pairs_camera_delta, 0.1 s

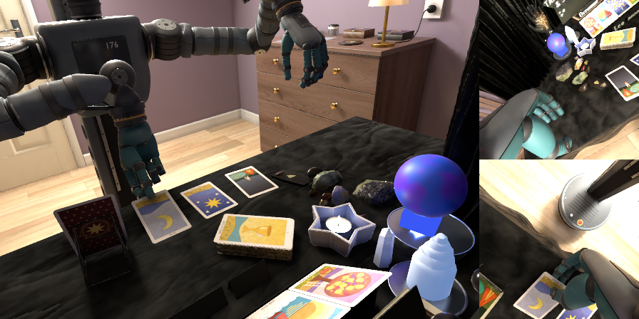R -171 67 595, 48 83 -28, -31 47 83, 8, tips 15 36 124, 24 58 126, 6 58 125, -10 41 64, -22 40 58. L 131 -188 727, -1 83 55, -58 -45 68, 40, tips 15 -19 124, 21 -74 125, 4 -74 125, -12 -75 122, -28 -77 109. Camera 346, -7 -89 -46

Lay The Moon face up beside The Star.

R: position x=-1 y=-1 z=+3 grip=+1 thumb thumb_x=+0 thumb_y=+0 thumb_z=+0 index index_x=+0 index_y=+0 index_z=+0 middle middle_x=+0 middle_y=+0 middle_z=+0 ring ring_x=+0 ring_y=+0 ring_z=+2 little little_x=+0 little_y=+0 little_z=+0 | L: position x=+0 y=+0 z=+0 grip=-1 thumb thumb_x=+0 thumb_y=+1 thumb_z=+0 index index_x=+0 index_y=+0 index_z=+0 middle middle_x=+0 middle_y=+0 middle_z=+0 ring ring_x=+0 ring_y=+0 ring_z=+0 little little_x=+0 little_y=+0 little_z=+0
